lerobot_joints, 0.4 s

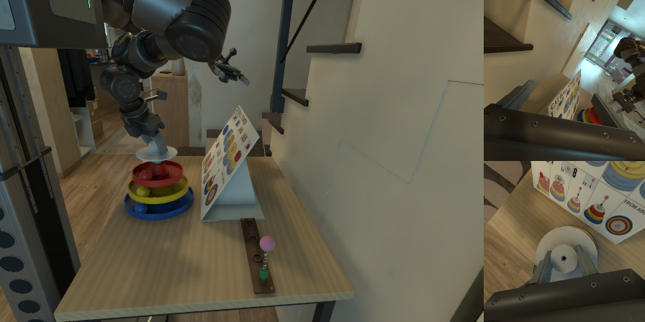R joints 73 -3 -123 129 -68 -59 -13, 294 1 185, 29 35 -89, 77 -64 0, 43. L joints 31 55 -23 83 -60 37 -132, 553 332 362, 33 -92 -23, -89 -38 24, 110. Torso joints 901. Camera 439 -721 459, 14 91 -40, 99 -13 6
{"right_j1.pos": 73.2, "right_j2.pos": -3.0, "right_j3.pos": -122.6, "right_j4.pos": 128.6, "right_j5.pos": -68.3, "right_j6.pos": -59.2, "right_j7.pos": -12.9, "right_grip.pos": 39, "left_j1.pos": 30.6, "left_j2.pos": 55.0, "left_j3.pos": -22.6, "left_j4.pos": 82.8, "left_j5.pos": -60.2, "left_j6.pos": 36.7, "left_j7.pos": -132.5, "left_grip.pos": 100, "t1.pos": 901.3}

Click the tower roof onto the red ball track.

{"right_j1.pos": 72.2, "right_j2.pos": -1.9, "right_j3.pos": -122.5, "right_j4.pos": 127.9, "right_j5.pos": -66.8, "right_j6.pos": -59.8, "right_j7.pos": -15.6, "right_grip.pos": 30, "left_j1.pos": 30.5, "left_j2.pos": 55.0, "left_j3.pos": -22.5, "left_j4.pos": 82.8, "left_j5.pos": -60.2, "left_j6.pos": 36.7, "left_j7.pos": -132.4, "left_grip.pos": 100, "t1.pos": 901.2}
